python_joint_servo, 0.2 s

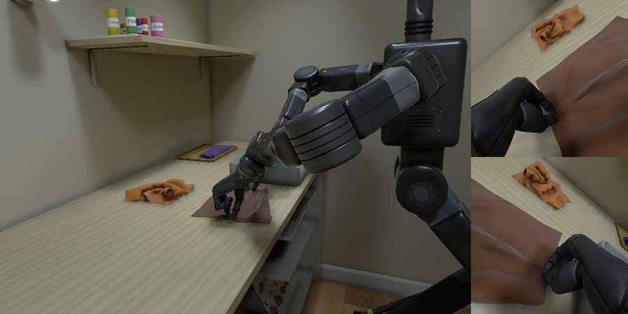R joints 90 14 -119 102 39 -64 109, 462 12 813, -1 7 -100, 100 4 0, 0, tips 15 40 122, 17 54 123, 7 45 63, -10 43 56, -22 41 51. L joints 61 64 -86 119 31 -57 75, 437 249 816, 0 -7 -100, -100 -4 0, 0, tips 16 -39 125, 17 -53 126, 6 -43 72, -9 -40 64, -21 -39 58. Torso joints 295. Base. Camera 77 1053 1191, 38 -89 -24, -92 -39 -2
right.servo_j([1.567, 0.250, -2.070, 1.778, 0.685, -1.113, 1.906])
right.gripper.move(0.000)
right.move_thumb(0.015, 0.040, 0.122)
right.move_index(0.017, 0.054, 0.123)
right.move_middle(0.007, 0.045, 0.063)
right.move_ring(-0.010, 0.043, 0.056)
right.move_little(-0.022, 0.041, 0.051)
left.servo_j([1.065, 1.116, -1.501, 2.072, 0.537, -1.003, 1.317])
left.gripper.move(0.000)
left.move_thumb(0.016, -0.039, 0.125)
left.move_index(0.017, -0.053, 0.126)
left.move_middle(0.006, -0.043, 0.072)
left.move_ring(-0.009, -0.040, 0.064)
left.move_little(-0.021, -0.039, 0.058)
torso.move(0.295)
base.move(0.000, 0.000, 0.000)

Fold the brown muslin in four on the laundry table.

right.servo_j([1.562, 0.249, -2.074, 1.774, 0.684, -1.112, 1.906])
right.move_thumb(0.018, 0.062, 0.112)
right.move_index(0.021, 0.033, 0.113)
right.move_little(-0.021, 0.041, 0.051)
left.servo_j([1.059, 1.113, -1.505, 2.065, 0.533, -1.000, 1.319])
left.move_thumb(0.019, -0.069, 0.110)
left.move_index(0.023, -0.022, 0.110)
left.move_middle(0.006, -0.043, 0.069)
left.move_ring(-0.010, -0.040, 0.061)
left.move_little(-0.020, -0.040, 0.055)
